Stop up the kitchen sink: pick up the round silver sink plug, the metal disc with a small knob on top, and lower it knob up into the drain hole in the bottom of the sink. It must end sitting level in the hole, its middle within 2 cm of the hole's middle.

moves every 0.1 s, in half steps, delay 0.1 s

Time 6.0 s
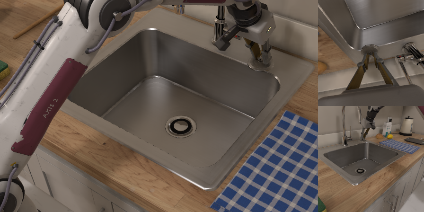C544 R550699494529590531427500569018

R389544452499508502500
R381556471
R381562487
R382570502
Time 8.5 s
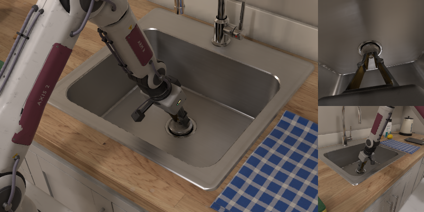C544 R499748493527591532423500564018

R500508500
R500510500
R500500500
hold
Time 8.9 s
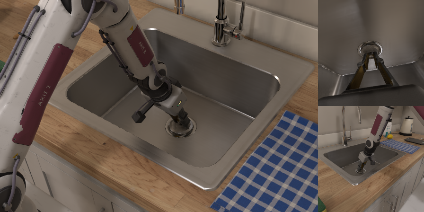C544 R500749493527591533423500563018

hold
hold
hold
hold
R498498499500500500524
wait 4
R500500500
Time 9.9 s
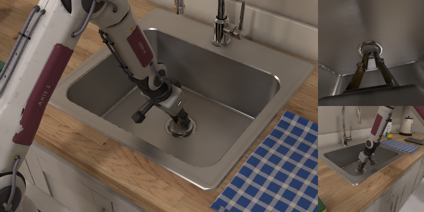C544 R499749493527591533423500563040

R500498500
R500488500
R500470500
R499444498
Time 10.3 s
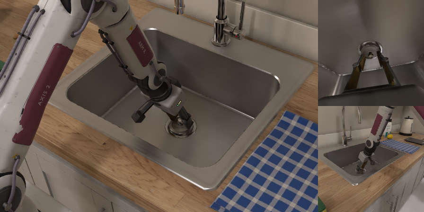C544 R499748493527591532423500563043

R495418494
R489398486
R483386480
R477384472500502500500
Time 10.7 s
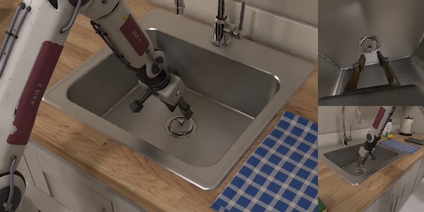C544 R498735491527591533423500564043

R471384464
R468398461
R468414461
R474440469
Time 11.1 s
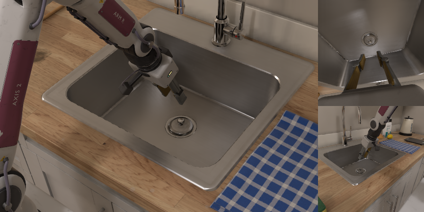C544 R494716486528590533423500564043

R482460478
R491480489
R495490494
hold
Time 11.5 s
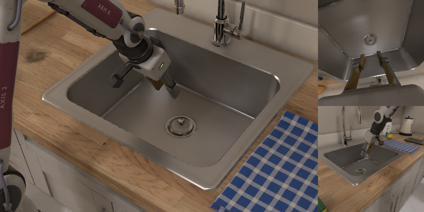C544 R491709482527591532423500564043

hold
hold
hold
hold
